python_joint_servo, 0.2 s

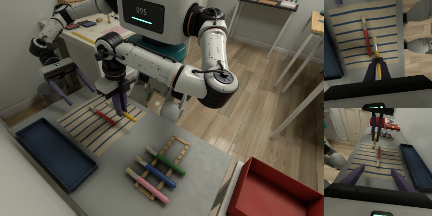R joints 51 61 -66 104 -58 53 -70, 427 -108 50, 1 84 -55, 100 -1 0, 100. L joints 78 32 -78 112 83 -99 -12, 395 101 64, 0 0 -100, -100 1 0, 15. Torso joints 284. Base. Camera 671 448 523, -60 -37 -71, -57 82 6
right.servo_j([0.885, 1.061, -1.146, 1.820, -1.013, 0.917, -1.223])
right.gripper.move(0.100)
left.servo_j([1.368, 0.556, -1.361, 1.958, 1.452, -1.730, -0.203])
left.gripper.move(0.015)
torso.move(0.284)
base.move(0.000, 0.000, 0.000)

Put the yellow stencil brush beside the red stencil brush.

right.servo_j([0.884, 1.061, -1.145, 1.820, -1.012, 0.917, -1.224])
left.servo_j([1.367, 0.400, -1.378, 1.871, 1.423, -1.725, -0.138])
left.gripper.move(0.000)
